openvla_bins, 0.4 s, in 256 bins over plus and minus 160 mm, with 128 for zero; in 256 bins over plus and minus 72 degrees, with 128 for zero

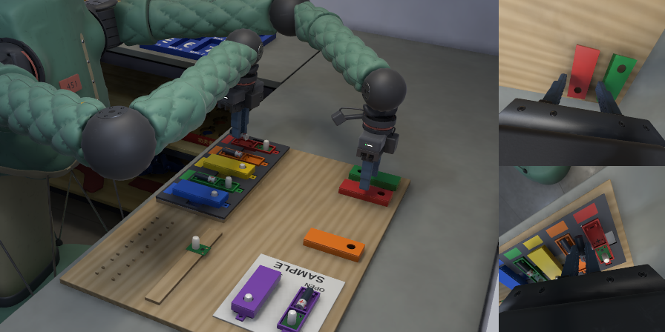R -24 -83 1500, -5 86 50, 64 -36 68, 13. L 263 25 1369, -5 86 51, 44 -44 79, 55. Camera 1579, 4 -86 -50

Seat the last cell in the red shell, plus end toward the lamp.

136 129 149 129 111 118 16 127 128 128 128 128 128 129
